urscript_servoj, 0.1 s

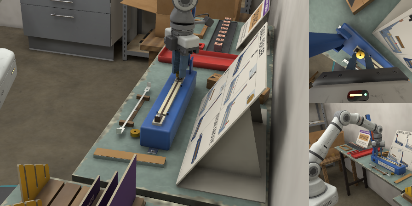R joints 7 45 76 0 59 -34, 700 -76 90, 0 0 -100, 45 -89 0, 25. Torso joints 443. Base. Camera 506 -1198 592, 10 88 -47, 100 -9 4
servoj([0.1185, 0.7799, 1.3284, 0.0025, 1.0379, -0.5848])
rq_move(198)
set_torso([0.443])
set_base([0.000, 0.000, 0.0000])

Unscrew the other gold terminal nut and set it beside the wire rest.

servoj([0.1228, 0.7874, 1.3157, 0.0094, 1.0451, -1.1075])
rq_move(209)
set_base([0.000, 0.000, 0.0001])
